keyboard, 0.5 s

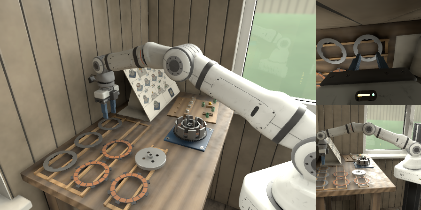R -213 441 821, 1 100 0, 43 0 90, 46. Base. Camera 507, 0 44 90, 100 -1 0

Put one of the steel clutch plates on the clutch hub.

> a3 f18 w1
